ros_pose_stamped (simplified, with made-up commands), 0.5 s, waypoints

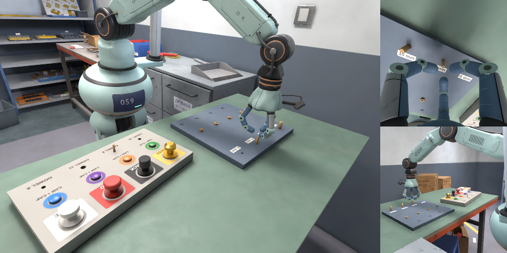R 590 208 56, 0 -1 -100, 5 -100 1, 24, tips 0 -20 132, 17 10 133, -17 10 133. Base. Camera 922 -316 383, -70 53 -47, 59 81 4
pose: {position: {x: 0.5900, y: 0.2075, z: 0.0561}, orientation: {x: 1.000, y: 0.024, z: 0.000, w: 0.004}}
gripper: {position: 0.0240}
thumb: {thumb_x: 0.0000, thumb_y: -0.0202, thumb_z: 0.1323}
index: {index_x: 0.0174, index_y: 0.0097, index_z: 0.1328}
middle: {middle_x: -0.0172, middle_y: 0.0100, middle_z: 0.1325}
base: {forward: 0.0000, left: 0.0000, turn_left: 0.000}

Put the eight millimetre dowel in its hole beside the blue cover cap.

pose: {position: {x: 0.5917, y: 0.2091, z: 0.0464}, orientation: {x: 1.000, y: 0.024, z: 0.002, w: 0.002}}
gripper: {position: 0.0172}
thumb: {thumb_x: 0.0000, thumb_y: -0.0152, thumb_z: 0.1323}
index: {index_x: 0.0124, index_y: 0.0077, index_z: 0.1328}
middle: {middle_x: -0.0132, middle_y: 0.0071, middle_z: 0.1325}
base: {forward: 0.0000, left: -0.0001, turn_left: 0.000}
